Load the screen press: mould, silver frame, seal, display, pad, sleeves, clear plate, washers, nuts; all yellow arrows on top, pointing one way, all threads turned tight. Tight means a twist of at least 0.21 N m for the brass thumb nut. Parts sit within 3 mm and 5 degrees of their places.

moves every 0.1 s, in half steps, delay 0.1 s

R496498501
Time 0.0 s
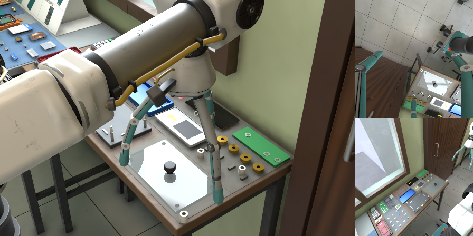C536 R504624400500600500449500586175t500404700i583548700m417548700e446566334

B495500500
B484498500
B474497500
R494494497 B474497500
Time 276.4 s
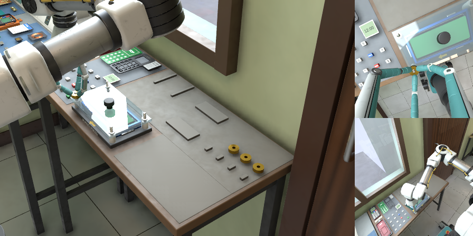C536 R432676532500600500486500401015t500488697i514506697m489509697e489585464

hold
hold
hold
hold
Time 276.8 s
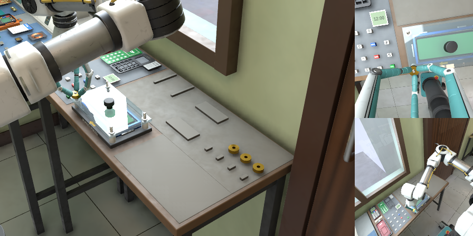C536 R432676532500600500497500400015t500488697i514506697m489509697e490585464

R499522501499528501500
R499522501499556501500
R499522501500578500500
R499522501500588500500e501500499
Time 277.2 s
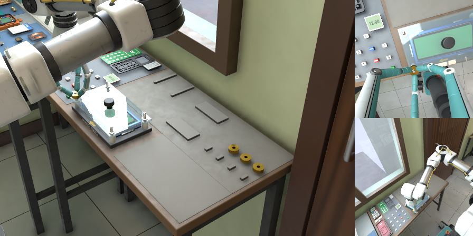C536 R432676532500600500475500403015t500488697i514505697m489509697e490585464

R499522501500592500500e497498503
R499522501500594500500e497498503
R499522501500594500500e497498503
R499522501500592500500e499498501
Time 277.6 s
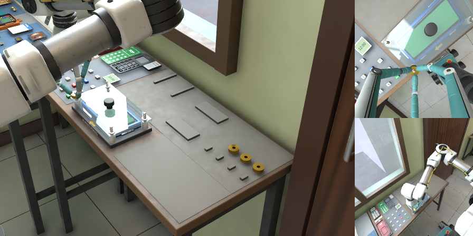C536 R431676532500600500432501427015t500488697i514505697m490509697e489583464

R500522500499592501500e499494499
R500522500499592501500e499494499
R500522500500594500500
R500522500500594500500
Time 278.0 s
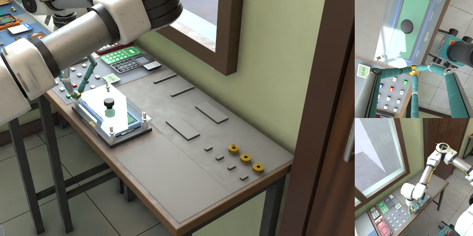C536 R431676532500600500405500468015t500488697i514505697m490509697e488580464

R500522500500594500500
R500522500500592500500
R499522501499592499500e497494503
R499522501499588499500e496494504
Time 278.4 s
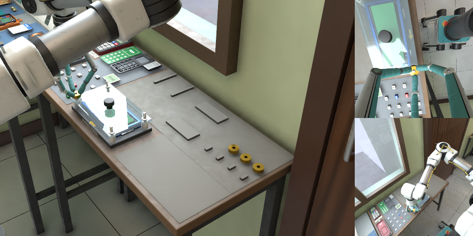C536 R432676532500600500402500517015t500488697i515505697m490509697e487579464

R500522500500566500500e497498503
Re500502500
R499522499
hold
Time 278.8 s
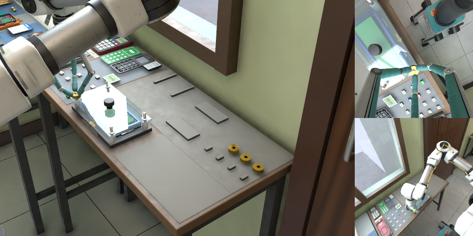C536 R432676532500600501410500543015t500487697i515504697m490509697e487577464

hold
hold
R499522499497458500500
R499522499497414500500
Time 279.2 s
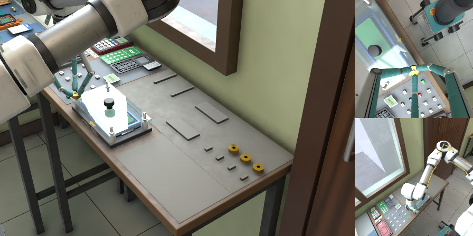C536 R431676532500600501408500540015t500487697i514505697m490509697e487577464

R500522500497378500500e511530500
R500522500499362499500e511532500
R500522500499358499500e511534500
R500522500500356500500e510536501
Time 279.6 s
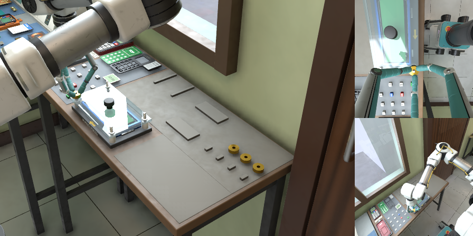C536 R431676532500600500404500471015t500487697i514505697m490509697e488581464

R500522500500356500500e510532499
R500522500500354500500e508532500
R499522501499354499500e508530500
R499522501499362499500e508530500
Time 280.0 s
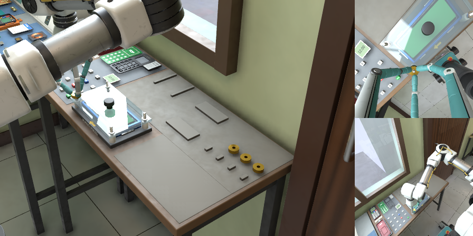C536 R432676532500600500454500411015t500488697i514505697m489509697e489584464

R499522501500400500500e506522500
R499522501500442500500e504520501
hold
hold
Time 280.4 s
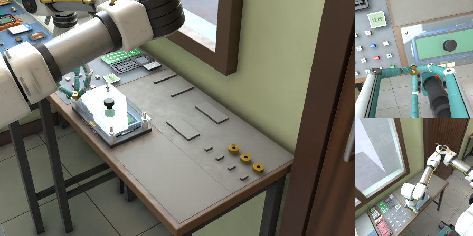C536 R432676532500600500495500400015t500488697i514506697m489509697e490585464

hold
hold
R499522501500528500500
R499522501500556500500
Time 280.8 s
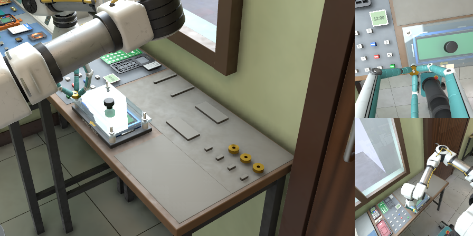C536 R432676532500600500494500400015t500488697i514505697m489509697e490585464

R499522501500578500500
R499522501500588500500e499500501
R499522501500592500500e500494497
R499522501500592500500e499492499
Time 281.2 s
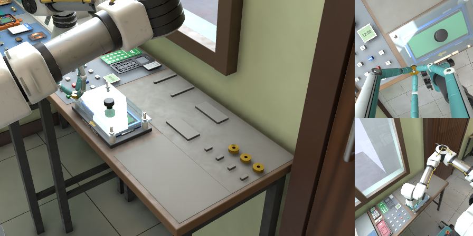C536 R431676532500600500452500412015t500488697i514505697m490509697e489584464

R499522501499592501500
R499522501499594501500
R500522500499594501500
R500522500500594500500
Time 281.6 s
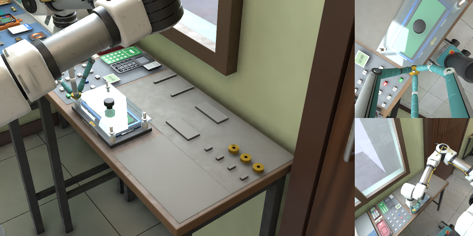C536 R431676532500600500416500446015t500488697i514505697m490509697e489582464

R500524500500592500500e497494500
R500524500500592500500
R499524501499592499500
R499524501499594499500
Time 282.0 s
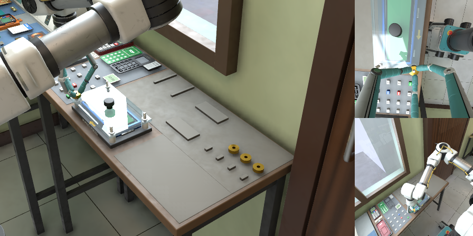C536 R431676532500600500400500492015t500488697i515505697m490509697e488580464

R500524500500594500500
R500524500500588500500e497498503
R500524500500566500500e500498500
Re499498501
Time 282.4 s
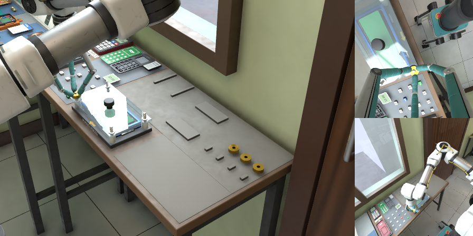C536 R432676532500600500407500538015t500487697i515505697m490509697e487578464

hold
hold
hold
hold
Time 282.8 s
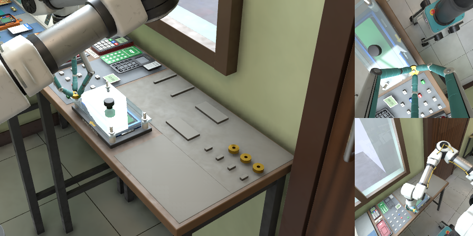C536 R432676532500600500410500544015t500487697i515504697m490509697e487577464

R499524499497458500500
R499522499497414500500
R500522500500378500500e511534500
R500522500500362500500e513536499
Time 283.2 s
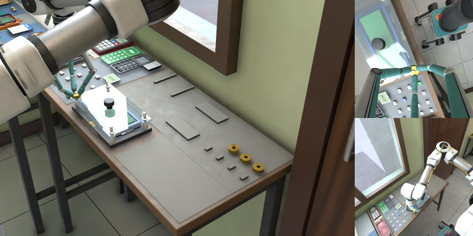C536 R431676532500600500401500510015t500487697i514505697m490509697e487579464

R500522500500356500500e510534501
R500522500499356499500e510534501
R499522501499356499500e510534501
R499522501499356499500e507528501
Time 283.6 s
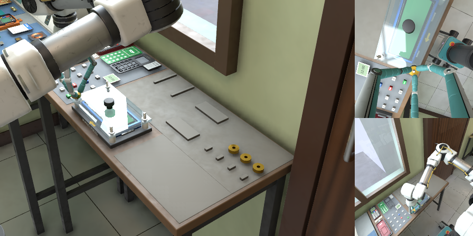C536 R431676532500600500423500436015t500488697i514505697m489509697e489582464

R499522501500354500500e508532500
R499522501500362500500e508526497
R499522501500398500500
hold
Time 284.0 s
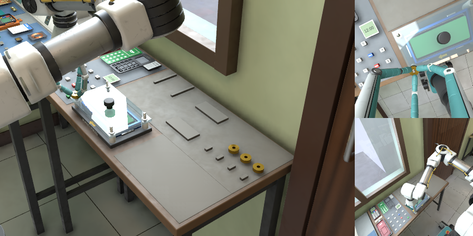C536 R432676532500600500486500401015t500488697i514506697m489509697e490585464

hold
hold
hold
hold
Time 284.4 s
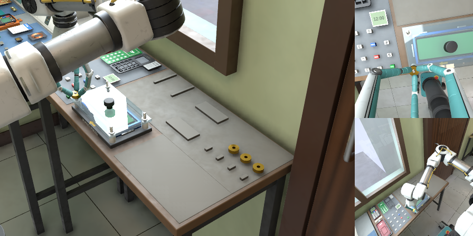C536 R432676532500600500497500400015t500488697i514506697m489509697e490585464

R499524501500528500500
R499524501500556500500
R499524501500578500500
R499524501499588501500e500500500
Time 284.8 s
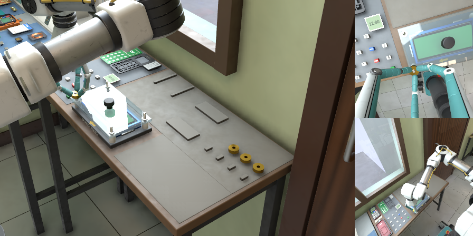C536 R431676532500600500475501403015t500488697i514505697m489509697e489585464

R499524501499590501500
R499524501499592501500
R499524501500592500500
R499524501500594500500
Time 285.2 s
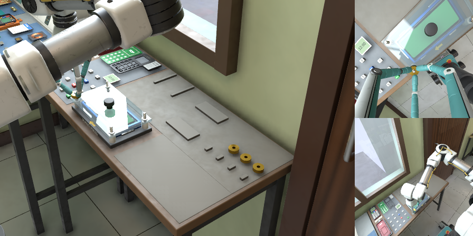C536 R431676532500600500432500426015t500488697i514505697m490510697e489583464

R499524501500594500500e500500500
R500524500500594500500e497494500
R500524500500592500500
R500524500500592500500
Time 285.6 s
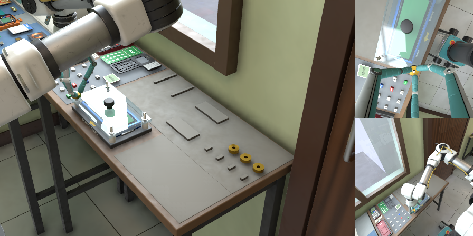C536 R431676532500600500405500468015t500488697i514505697m490509697e488581464

R500524500499592501500
R500524500499594501500e499498501
R500524500499594501500e496496504
R497524500499588499500e494494506
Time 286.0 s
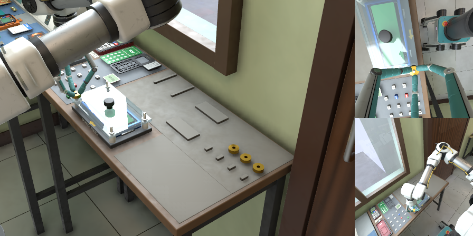C536 R432676532500600500402500517015t500488697i515505697m490509697e488579464

R499524499499566499500e499498501
hold
R499524499
hold
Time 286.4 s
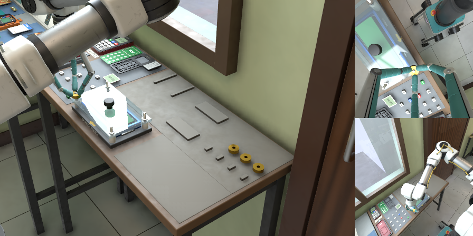C536 R432676532500600500410500543015t500487697i515505697m490509697e487577464

hold
hold
R499524499500546500500
R499524499500590500500
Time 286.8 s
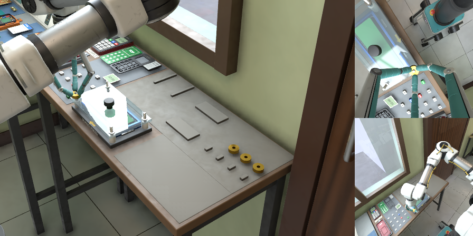C536 R432676532500600500412500548015t500487697i515504697m490509697e487577464

R499524499500624500500e494486503
R499524499499630501500e492484506
R499524499499598501500
R499524499497558500500
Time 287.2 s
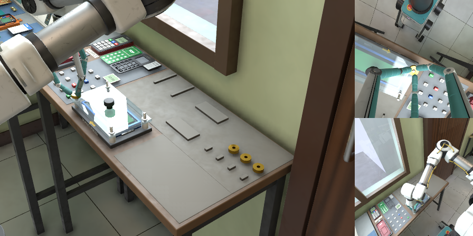C536 R432676532500600500458500591015t500487697i515504697m490509697e485574464

hold
hold
hold
R499524499500504500500
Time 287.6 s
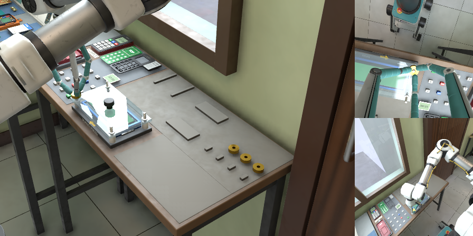C536 R432676532500600500467500594015t500487697i515504697m490509697e485573465

hold
hold
R497524500499546499500
R497524500499588499500
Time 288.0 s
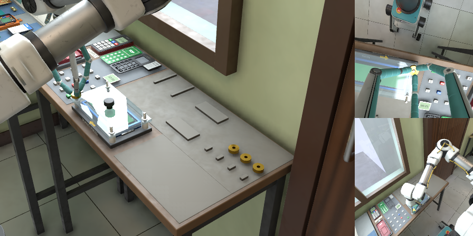C536 R432676532500600500472500596015t500487697i515504697m490509697e485573464

R497524500499624499500e490484504
R496524499500638500500e486480506
R496524499500642500500e483474506
R496524499499644501500e483476506
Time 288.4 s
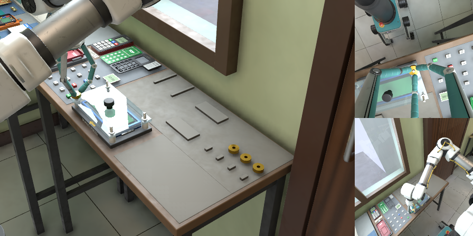C536 R432676532500600501539499592015t500487697i515504697m490509697e483569465

R496524499499646501500e480476509
R494524500500640500500e477472509
R496524501500604500500
hold
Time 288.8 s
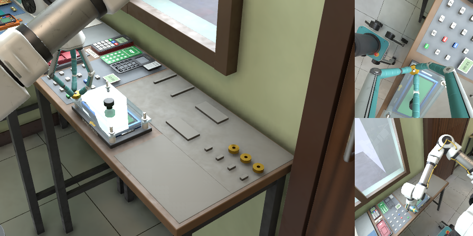C536 R432676531500600501590500543017t500487697i518501697m495512697e480563465

hold
R496524507
hold
hold
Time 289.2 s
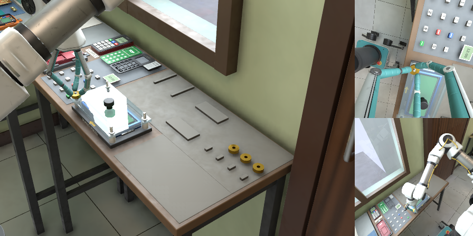C536 R432676531500600501594500534018t500487697i519500697m496513697e479563465

R496524507497532500500
R494524509497556500500
R494524509499554499500
hold
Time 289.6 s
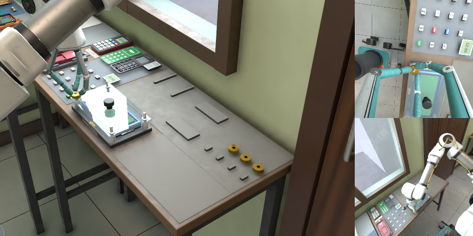C536 R432677532499600501599501515017t500487696i516498696m497516697e478562466

R497522503499518499500
hold
hold
R499522501
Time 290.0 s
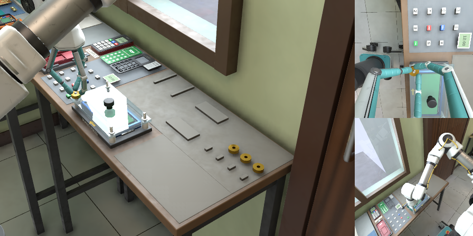C536 R431677532500600501600500509016t500488696i515498696m497516696e478561466

hold
R499514501
R499506501
R499500501
R499492501i477497493m513482493
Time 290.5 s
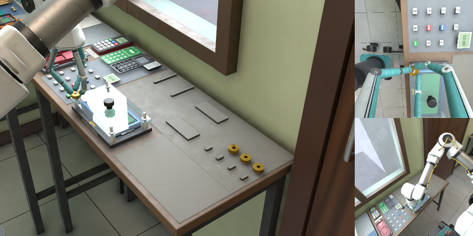C536 R432677532499600500600501509016t500488696i515497696m497516697e478561465

R497486500t500507498i483501496m507485495
R499482499t500496501i497509500m494493500
R500472497499500499500t500489503i506514502m485498502e496482490
R503466494500494500500t500486503i512512503m482501503
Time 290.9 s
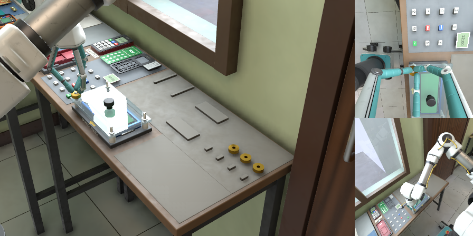C536 R432674532500600500600500508014t500484698i511505697m491509697e478560464

R521460490500480500500t500492502i510507503
R544456481500460500500
R573466469500434500500
R597484456499412499500
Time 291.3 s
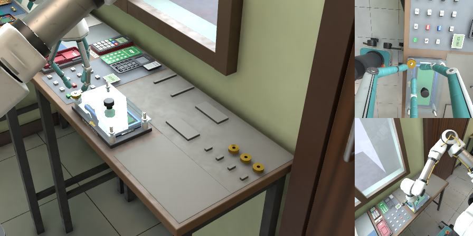C536 R438668530500600500596500526035t500476700i521512700m479512699e482558457

R616502449499396499500e575546408
R624510446499388499500e570550404
R627514443499386499500e563552402
R627514443499384499500e558554399
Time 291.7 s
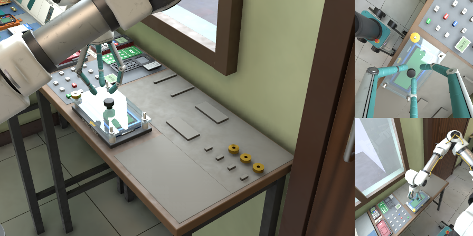C536 R457669521500600500566500575036t500476700i521512700m479512699e493566442

R629514444499382499500e551554398
R629514444499382499500e541548402
R629514444499382499500e534548407
R627514443499384499500e528546412
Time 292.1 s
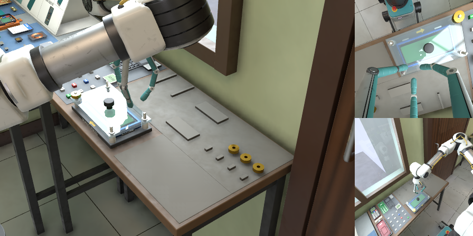C536 R478671512500600500507500600036t500476700i521512700m479512699e500574426

R627514443499382499500e524548414
R627514443499382499500e518544419
R629512444499382499500e514544429
R629512444499382499500e510538436
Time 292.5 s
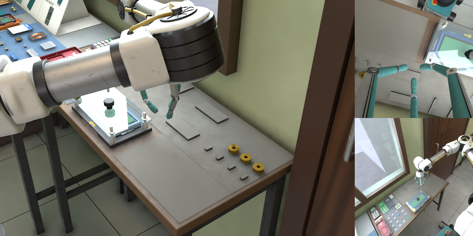C536 R499673503500600500446500584036t500476700i521512700m479512699e504581413

R629512444499382499500e507536442
R627514443499384499500e506536449
R627512443501384499500e504534456
R624514446501388499500e504536465
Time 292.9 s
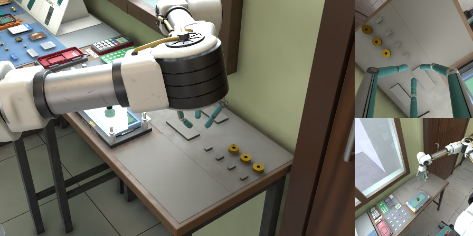C536 R520676494499600500406499535036t500476700i521512700m479512699e505586405

R607524452500400497500e504534476
R586536462500420497500e504532487
R555542476499446499500
R530538487499468499500
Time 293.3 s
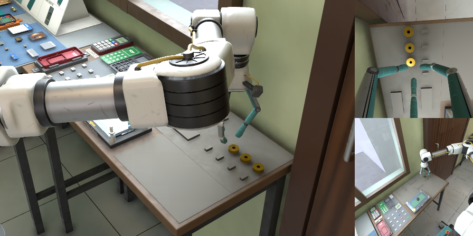C536 R536681487499600500401499488036t500476700i521512700m479512699e505591402

R511526494
hold
hold
hold
